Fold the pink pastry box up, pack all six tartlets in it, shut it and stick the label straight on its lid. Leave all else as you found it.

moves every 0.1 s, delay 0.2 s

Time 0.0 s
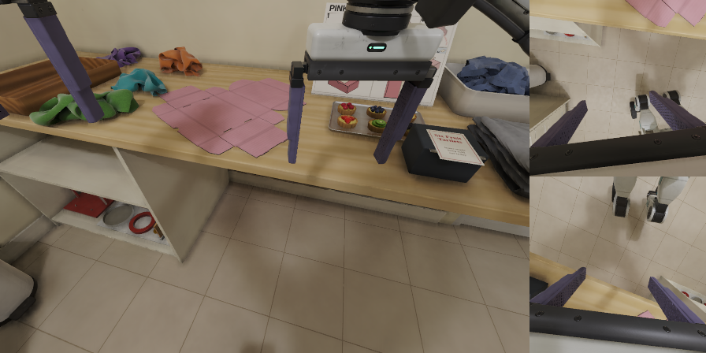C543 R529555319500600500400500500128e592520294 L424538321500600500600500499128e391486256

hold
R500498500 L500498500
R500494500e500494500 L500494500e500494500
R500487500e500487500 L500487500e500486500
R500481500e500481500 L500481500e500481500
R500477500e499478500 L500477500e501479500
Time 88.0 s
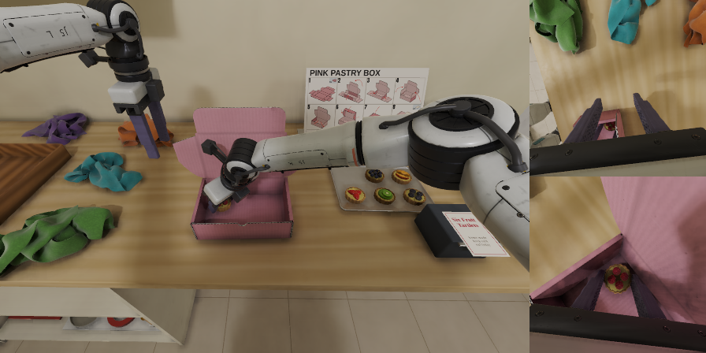C543 R468624354466588533569500572065e554536302 L433584366496600500501500600064e411516294

R500500500
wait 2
R504487496
R508473493
R509459493
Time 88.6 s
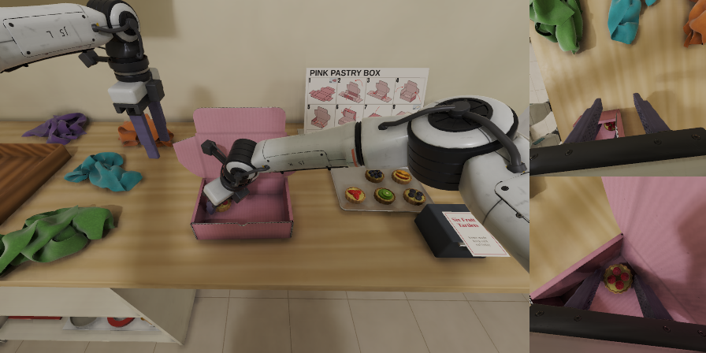C543 R469622353466588533569500572066e555534302 L433584366496600500501500600064e411516294

R509454494
R512464495
R519480495e519483496
R535491494499501500500e532485494
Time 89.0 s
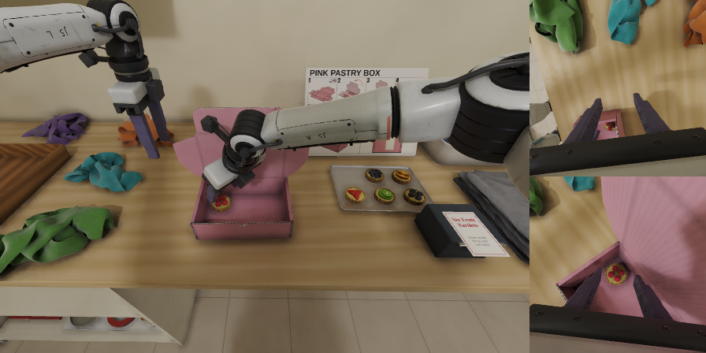C543 R473606351466588534569499572066e561525302 L433584366496600500501500600064e411516295

R551495492
R562497490499501500500
R567498490499501500500
R569498489500502499500e559495474
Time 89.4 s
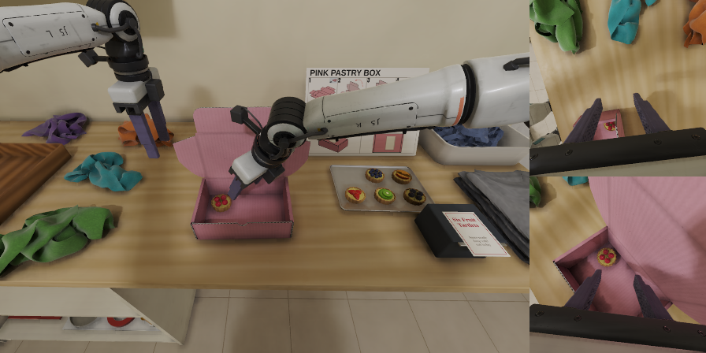C543 R494602347466588534571500571066e582518297 L433583366496600500501500600064e411516294

R569499490500502499500e556497469
R564500492e550503468
R560501497499501500500e542507469
R555503507
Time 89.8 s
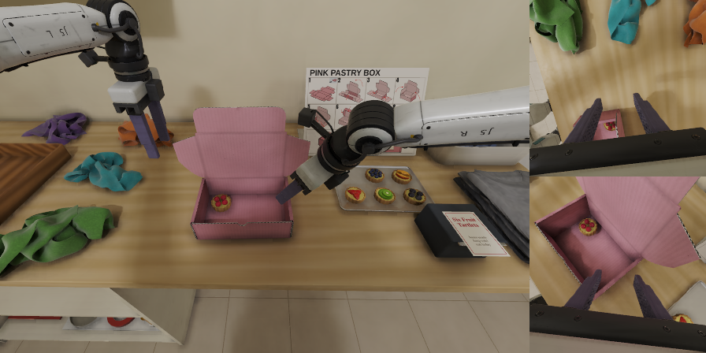C543 R523601343467588535572500569066e607517284 L433583366496600500501500600064e411516295

R551506516499501499504
R553509525
R558510532499501499507
R560511535500502500500
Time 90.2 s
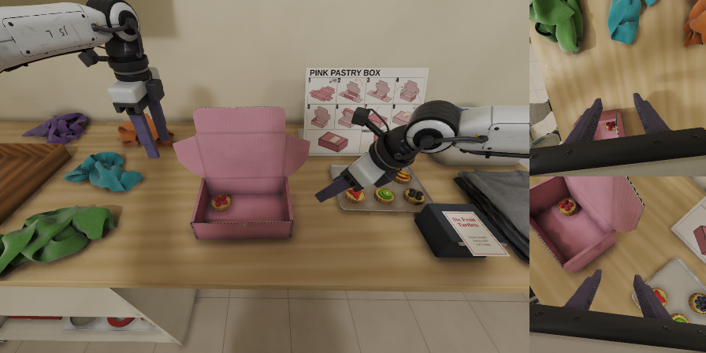C543 R547603349468588534573500568066e619523274 L433583366496600500501500600064e411516294

R560511535500502500503
R560510535e499513504
R559510535501501499503e494512510
R556510534
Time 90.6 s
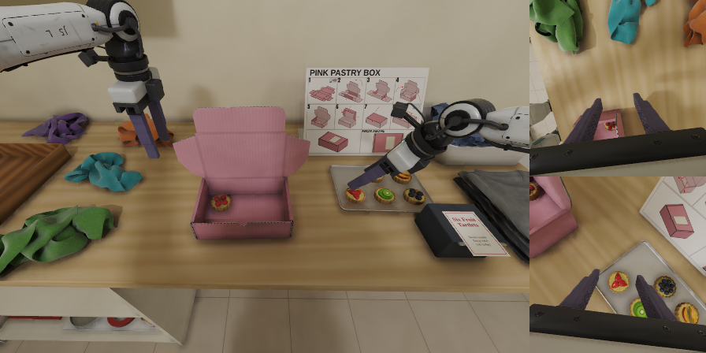C543 R573608364468588534574501567075e621530273 L433583366496600501501499600064e411516294

R553509532501501499500
R536506522
R514503509
hold
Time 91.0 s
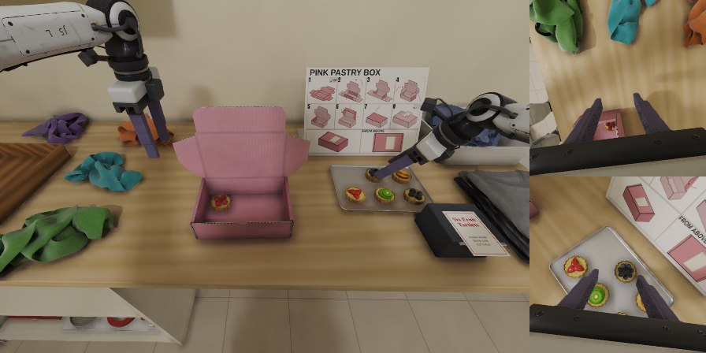C543 R595611377468588535575501566078e616536280 L433583366496600501501500600064e411516294

hold
R496514508500501499497
R492528516500501499496
R490531515500500500500
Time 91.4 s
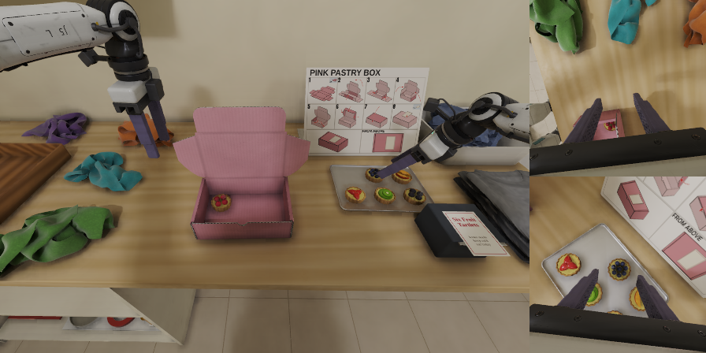C543 R595612378469588535575500566078e616536280 L433583366496600501501500600064e411516295

R492523510501500500497
R496512505
R499503502500500500497
R500500500500500500500
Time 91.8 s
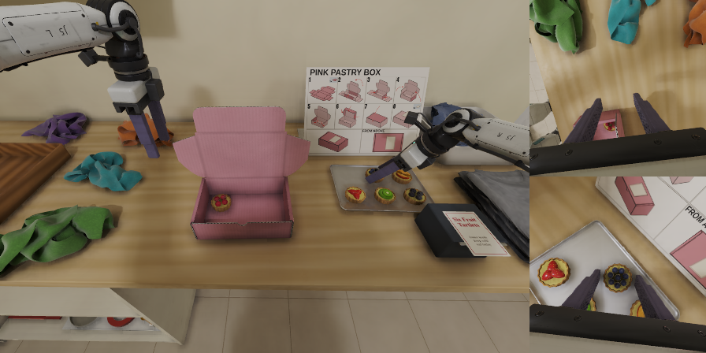C543 R591624383469588536575500566071e608544287 L433583366496600500501500600064e411516294

R500501500500500499497
R501500500
R500500500500500500497
R500500500
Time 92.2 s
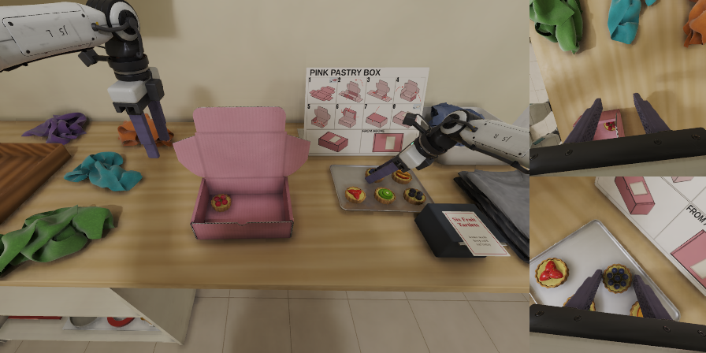C543 R591624383470588535575500566065e607544287 L433583366496600500501500600064e411516294

R500500500500500500497
hold
R500500500500500500497
hold
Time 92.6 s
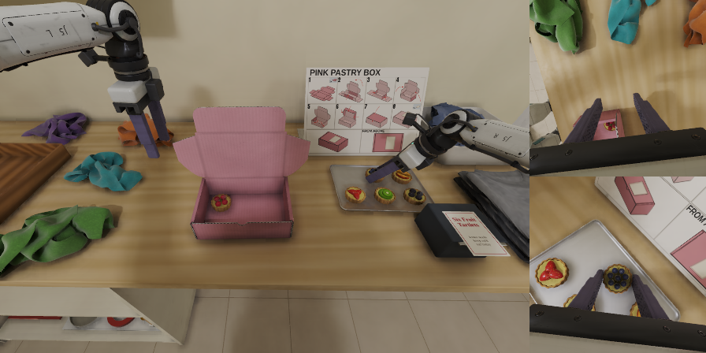C543 R591624383469588535575500566059e607544287 L433583366496600500501500600064e411516294

hold
R500500500500500500497
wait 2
R499482500
R497466498
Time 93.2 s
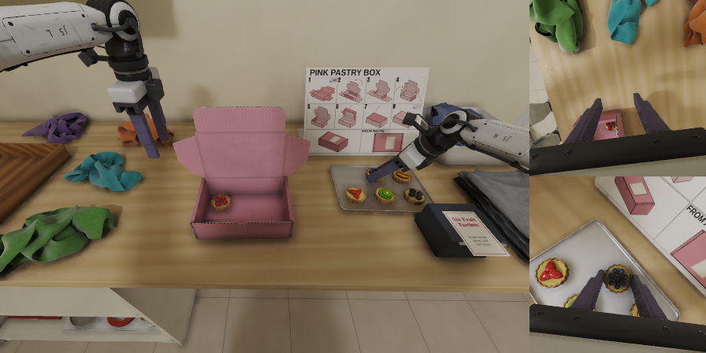C543 R591624383469588535575500566055e607544287 L433583366496600500501500600064e411516294

R493466495
R486478489
R472486479500499500500
R457489468500498501500e518478482
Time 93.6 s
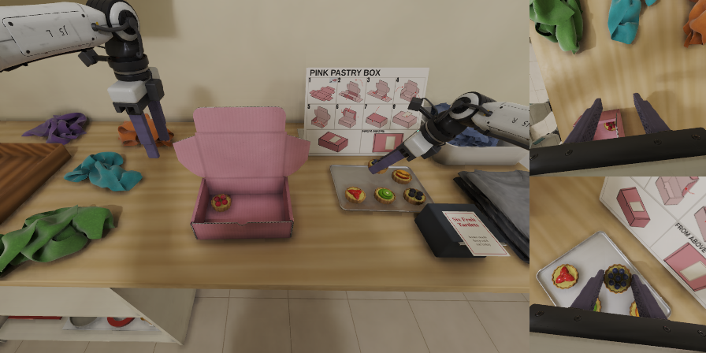C543 R588611381470588536575499566055e612536283 L433583366496600500501500600064e411516294

R447490461500498501500
R443490459500498500500
R442490458499498500500
R441489457499498501500
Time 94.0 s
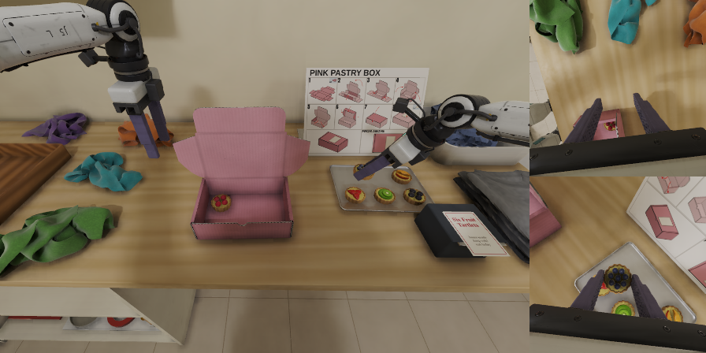C543 R570607368469588536574499567055e618529277 L433583366496600500501500600064e411516295

R441489457499498501500
R443490459499498501500e488482507
R449493470499498501500e482484513
R454496483499498500500
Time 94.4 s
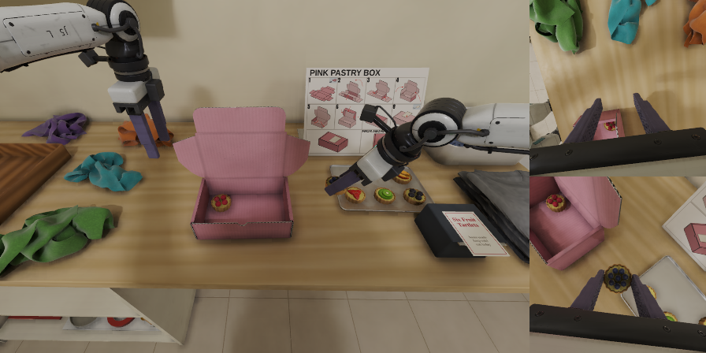C543 R544602349468588535572499569055e618521275 L433583366496600500501500600064e411516295

R452499497
R446502506
R438502513500499501500e449498532
R432502516500498501500e443501530
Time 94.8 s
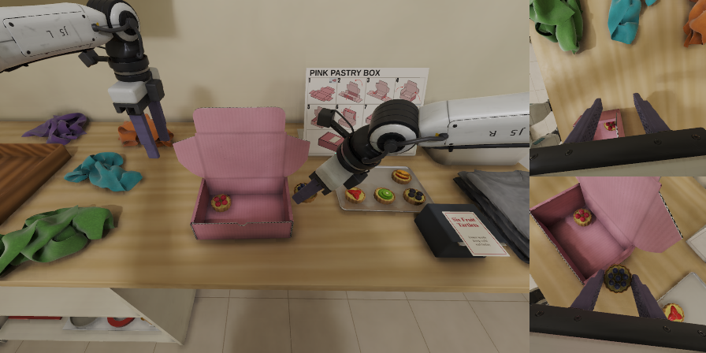C543 R522601344468589533571499570055e607516283 L433583366496600500501500600064e411516295

R429502517e437506527
R434503515e441509520
R460501509501499501500
R487499504
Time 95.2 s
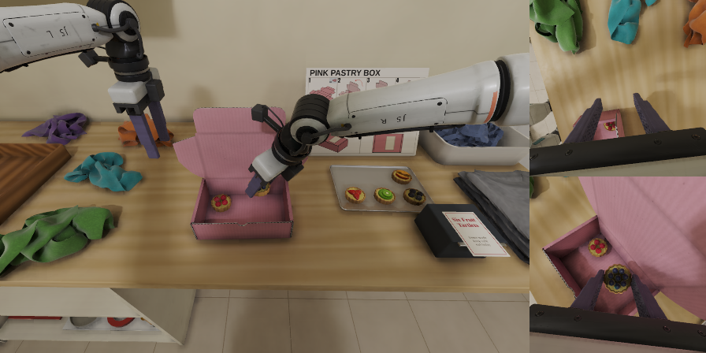C543 R489603351467589532570500572055e576518298 L433584366496600500501500600064e412516294

hold
hold
hold
hold
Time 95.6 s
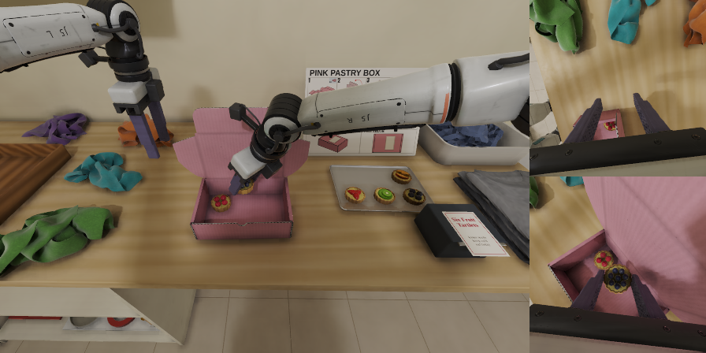C543 R486603352466588532569500572055e573519299 L433584366496600500501500600064e411516294

R501500501
R501500501
hold
hold
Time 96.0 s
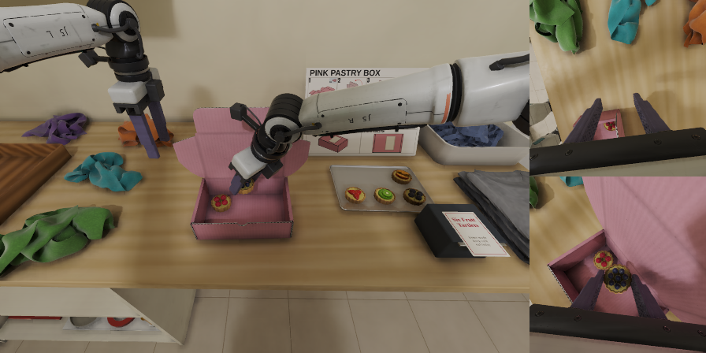C543 R486603352466588533569500572055e573519299 L433584366496600500501500600064e411516294

R501517502
R501534503
R500537504
R499531505
R500525503
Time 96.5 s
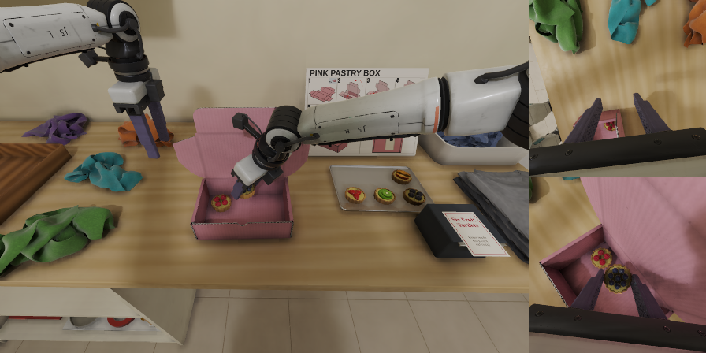C543 R486612353466588532569500572055e572525301 L433584366496600500501500600064e411516294

R500519501
R501513501
R500508500500500500511
R500504500
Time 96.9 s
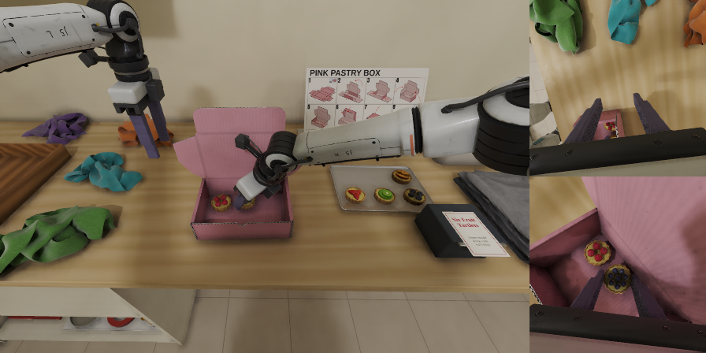C543 R486623354466588532569500572055e570531302 L433584366496600500501500600064e411516294

R500502500
hold
hold
hold
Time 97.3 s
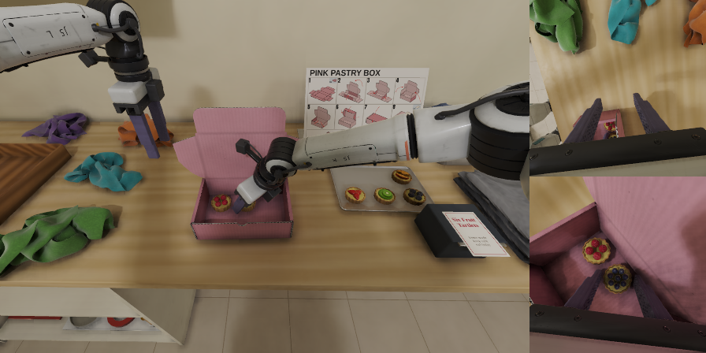C543 R486624354466588532569500572066e570531302 L433584366496600500501500600064e411516294

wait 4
R499500499
hold
hold
hold
R503488497
